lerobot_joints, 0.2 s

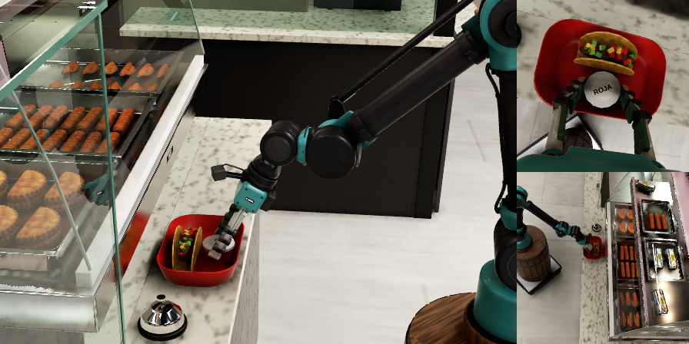R joints -36 12 134 5 62 -10, 681 329 877, 34 34 -88, 71 -70 0, 64. Camera -413 1152 1686, 69 -58 -43, -64 -77 1
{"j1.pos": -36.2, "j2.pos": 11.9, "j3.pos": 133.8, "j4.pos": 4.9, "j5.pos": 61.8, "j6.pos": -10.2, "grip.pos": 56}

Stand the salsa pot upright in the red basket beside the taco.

{"j1.pos": -36.2, "j2.pos": 12.3, "j3.pos": 134.3, "j4.pos": 4.9, "j5.pos": 62.0, "j6.pos": -10.2, "grip.pos": 54}
